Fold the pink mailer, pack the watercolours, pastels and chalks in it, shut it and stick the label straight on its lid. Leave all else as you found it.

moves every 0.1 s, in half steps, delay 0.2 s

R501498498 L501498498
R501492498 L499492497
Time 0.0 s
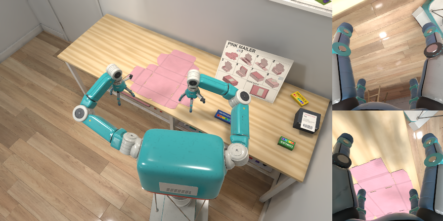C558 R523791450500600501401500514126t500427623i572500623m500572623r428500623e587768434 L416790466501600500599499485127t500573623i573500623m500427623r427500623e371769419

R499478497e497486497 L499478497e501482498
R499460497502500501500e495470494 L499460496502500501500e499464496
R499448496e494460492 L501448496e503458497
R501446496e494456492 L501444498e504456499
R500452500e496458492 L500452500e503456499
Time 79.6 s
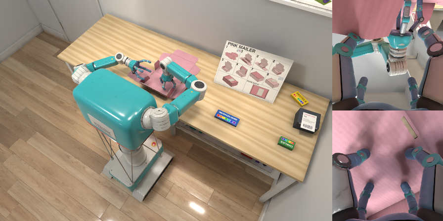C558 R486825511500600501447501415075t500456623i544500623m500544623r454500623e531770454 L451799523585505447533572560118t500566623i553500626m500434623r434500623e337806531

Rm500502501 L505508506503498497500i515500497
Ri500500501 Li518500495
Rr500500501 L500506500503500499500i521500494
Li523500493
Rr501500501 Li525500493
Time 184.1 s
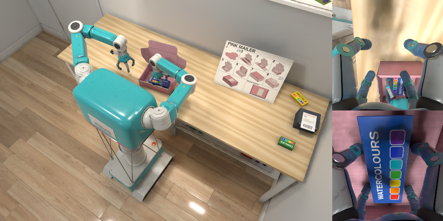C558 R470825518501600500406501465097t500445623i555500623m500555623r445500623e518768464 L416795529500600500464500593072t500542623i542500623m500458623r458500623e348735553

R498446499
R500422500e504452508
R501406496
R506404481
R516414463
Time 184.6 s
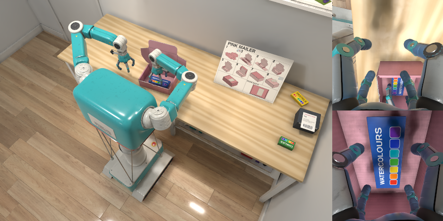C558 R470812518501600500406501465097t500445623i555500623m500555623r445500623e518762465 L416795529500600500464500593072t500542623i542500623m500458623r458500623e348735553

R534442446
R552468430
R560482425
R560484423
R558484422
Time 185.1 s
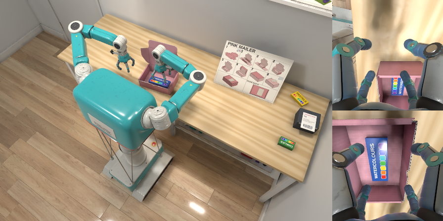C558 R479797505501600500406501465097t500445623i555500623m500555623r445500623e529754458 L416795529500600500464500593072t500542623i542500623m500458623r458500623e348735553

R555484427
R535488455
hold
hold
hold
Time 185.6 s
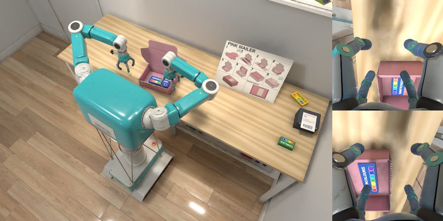C558 R491794489501600500406501465097t500445623i555500623m500555623r445500623e544753442 L416794529500600500464500593072t500542623i542500623m500458623r458500623e348735553

hold
B499500503
B498500507
B498500514
B497500521
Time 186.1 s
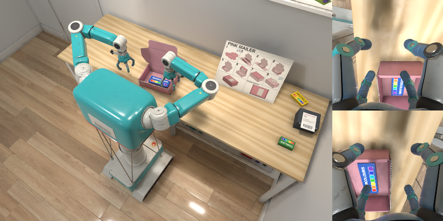C558 R491794490501600500406501465097t500445623i555500623m500555623r445500623e544753442 L416795529500600500464500593072t500542623i542500623m500458623r458500623e348735553

B495501526
B494502530
B493503536
L498498499 B492504541
R498498499 B491505547
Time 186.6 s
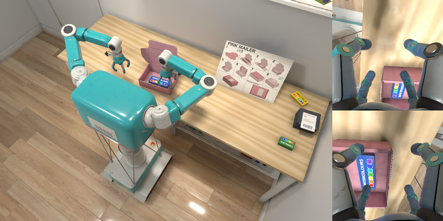C558 R485794493501600500410501457097t500445623i555500623m500555623r445500623e542753449 L407794526500600500456500590072t500542623i542500623m500458623r458500623e339735546

R498498499 B490506554
B489507562
L498498499 B489509568
B488510574
B487512580
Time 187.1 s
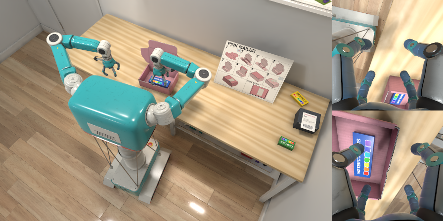C558 R473794498501600500417501444097t500445623i555500623m500555623r445500623e536753462 L391794518500600500443500582072t500542623i542500623m500458623r458500623e321735528

R498496499 L499496497 B487513587
B487515595
R497496501501498498500 B488517600
B488518605
R500498500500500500500 B487520607
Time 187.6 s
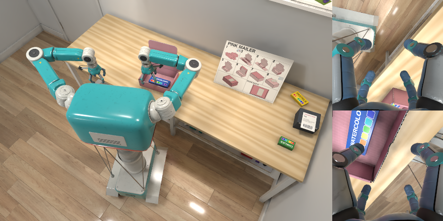C558 R454794502501600500432501427097t500445623i555500623m500555623r445500623e524753481 L369795503500600500426500567072t500542623i542500623m500458623r458500623e300735498

B487522610
B487525611
B487527613
L498498499 B486529615
B486531615
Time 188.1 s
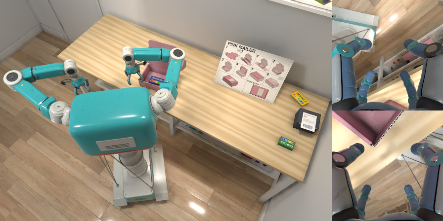C558 R429794503501600501457501410097t500445623i555500623m500555623r445500623e502753503 L348795479500600500410500543072t500542623i542500623m500458623r458500623e283735454

B486534614
L500496500 B485536615
B485538615
R499496497 B485541613
B484543612
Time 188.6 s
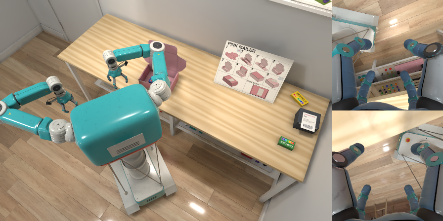C558 R402794497501600501488501401097t500445623i555500623m500555623r445500623e472753520 L333795449500600500401500512072t500542623i542500623m500458623r458500623e279735405

B485546611
B485548609
B484550606
B485553603
B485556601
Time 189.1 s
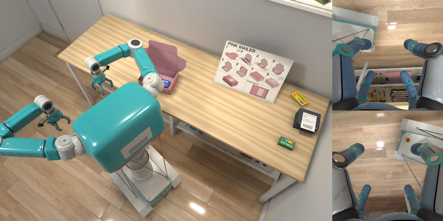C558 R379794484501600501518501402097t500445623i555500623m500555623r445500623e439753528 L327795418500600500402500482072t500542623i542500623m500458623r458500623e290735359

R500498500 L498498499 B485558598
B486560594
B486563590
B487565581
B487567577
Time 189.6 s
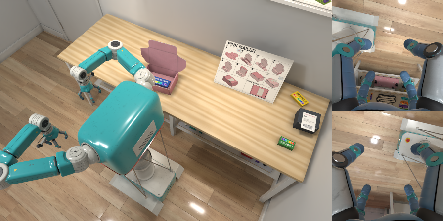C558 R362794469500600501544501410097t500445623i555500623m500555623r445500623e408753526 L330794390500600500410500456072t500542623i542500623m500458623r458500623e310735324

L502496501 B488569577
B491571573
B494572569
B497574564
B499575559
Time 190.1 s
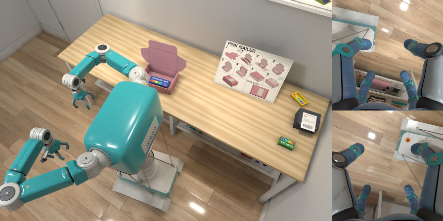C558 R356794456500600501559501419097t500445623i555500623m500555623r445500623e389753520 L337795373500600500419500441072t500542623i542500623m500458623r458500623e330735303

B502576549
B505578524
R501498504 L499498504 B506580496
B505581486
L504494501 B502581491
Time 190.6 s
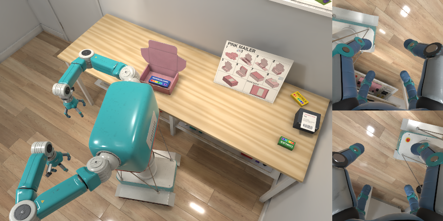C558 R346794443500600502572501430097t500445623i555500623m500555623r445500623e367753511 L342795358500600500431500428072t500542623i542500623m500458623r458500623e350735286

B496578509
B490577516
B482577510
B473576505
B465575500
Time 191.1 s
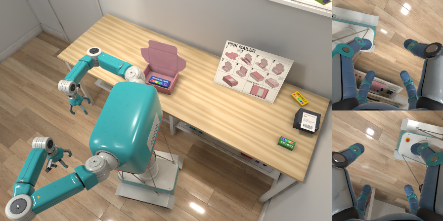C558 R354794447500600501567501425097t500445623i555500623m500555623r445500623e378753513 L344795363500600500426500433072t500542623i542500623m500458623r458500623e346735291

B458573496
B451572491
B444570488
R504496499 B439568485
B435565483
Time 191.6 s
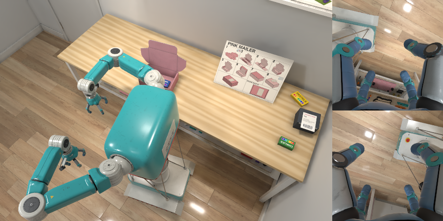C558 R383794447500600501559501419097t500445623i555500623m500555623r445500623e410753511 L365794364500600500420500441072t500542623i542500623m500458623r458500623e358735292

L502498501 B432563481
L502498501 B431560480
B431558479
B431555479
R499498502500502500500 B433553480
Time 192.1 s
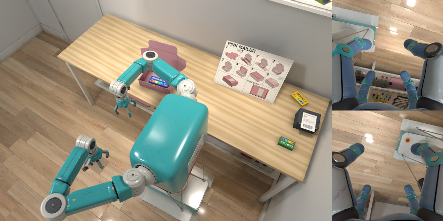C558 R428794440500600501546501411097t500445623i555500623m500555623r445500623e463753500 L397794362500600500412500453072t500542623i542500623m500458623r458500623e379735291

B437550483
B442548485
L499498502 B447546486
B453544490
B459542495
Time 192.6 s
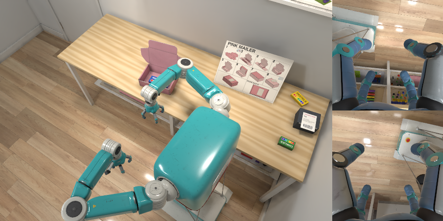C558 R468794429500600501532501405097t500445623i555500623m500555623r445500623e513753482 L427794355500600500406500466072t500542623i542500623m500458623r458500623e399735288

B466541500
B473540504
B481539510
B489538515
B496538514
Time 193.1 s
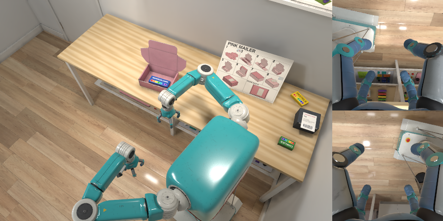C558 R488794422500600501524501403097t500445623i555500623m500555623r445500623e540753469 L441794351500600500403500474072t500542623i542500623m500458623r458500623e409735286

R499496497 B500538498
B504539464
R505498504 B506539437
L504496501500502500500 B507537421
R503496499 B508535412
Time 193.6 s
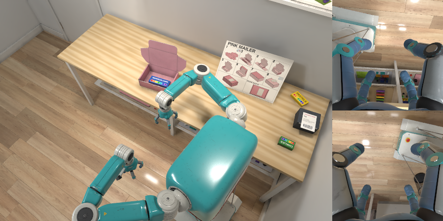C558 R485794422500600501526501404097t500445623i555500623m500555623r445500623e536753470 L439795350500600500404500472072t500542623i542500623m500458623r458500623e411735282

L501498504 B510532404
R501498503 B512530398
B513527396
B512523396
B512520400
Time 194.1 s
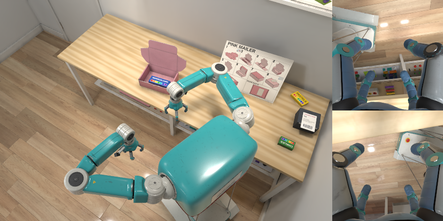C558 R500794436501600501503501400097t500445623i555500623m500555623r445500623e559753471 L439795377500600500400500497072t500542623i542500623m500458623r458500623e395735316

B511517407
B510514415
B509511428
B507509445
B505507461
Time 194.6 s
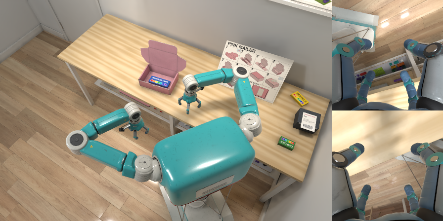C558 R522794446501600501474501403097t500445623i555500623m500555623r445500623e591753462 L447795408500600500403500525072t500542623i542500623m500458623r458500623e387735367

B502505478
R499496497 L499496496
hold
hold
hold
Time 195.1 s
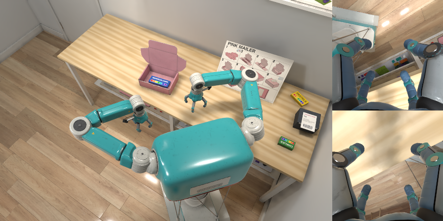C558 R528794447501600501467501406097t500445623i555500623m500555623r445500623e598753458 L450794414500600500405500532072t500542623i542500623m500458623r458500623e388735378

hold
hold
R535488503500516500500t500494500i507500500m500506500r494500500e537476495 B500500500
R569480507500532500500t500489500i512500500m500511500r489500500e573462488
R586474508500538500500i510500500e590468480
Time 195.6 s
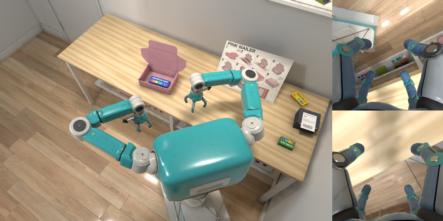C558 R530794448501600501463501407099t500444623i556500623m500556623r444500623e601751457 L450795415500600500405500532072t500542623i542500623m500458623r458500623e388736378

R584474508500538500500e586478475
R583476510500538500500e581482469
R583476510500538500500e583480463
R583474510500538500500 L501498498
R581474509501538498500
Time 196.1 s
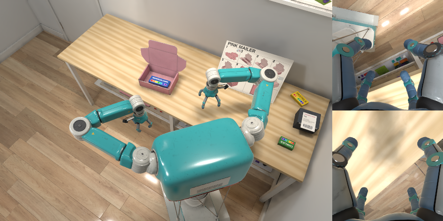C558 R551788450501600501435501424118t500434623i566500623m500566623r434500623e620746452 L450795415500600500405500532072t500542623i542500623m500458623r458500623e388735378

R581476509499536497500
R583476510498536499500
R583474510500538500500
R584474508501538498500
R584476508501538498500
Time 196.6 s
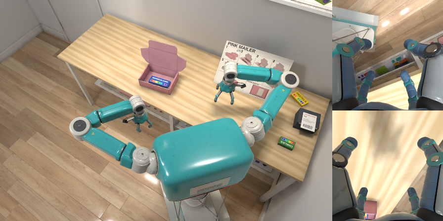C558 R575782454501600500411501454118t500434623i566500623m500566623r434500623e644739435 L450795415500600500405500532072t500542623i542500623m500458623r458500623e388736377

R583476510500538500500
R581474509500538500500
R581474509500536500500
R583476510500536500500
R584478508501538498500
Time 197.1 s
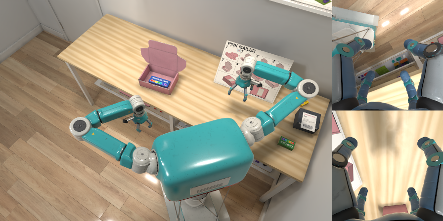C558 R595777456501600499401501485118t500434623i566500623m500566623r434500623e655733420 L450795415500600500405500532072t500542623i542500623m500458623r458500623e388736377

R584480508501538498500
R582482507500538500500
R578486504500538500500
R575490503501538498500
R573490502501538498500
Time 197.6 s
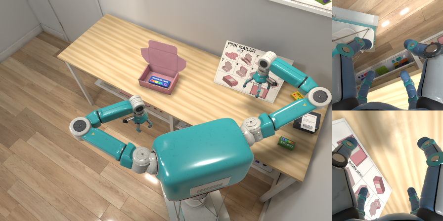C558 R620772459501600499403501523118t500434623i566500623m500566623r434500623e661726400 L450795415500600500405500532072t500542623i542500623m500458623r458500623e388736377

R573492502500538500500
R573494502500538500500
R573496500501536498500
R571498500501536498500
R571496500500538500500
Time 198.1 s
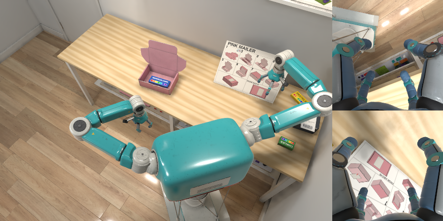C558 R637771460500600499415501553118t500434623i566500623m500566623r434500623e662722393 L450795415500600500405500532072t500542623i542500623m500458623r458500623e388736377

R573496500500538500500
R573498500501538498500
R571502502501538498500
R568504503500538500500
R568510505500538500500
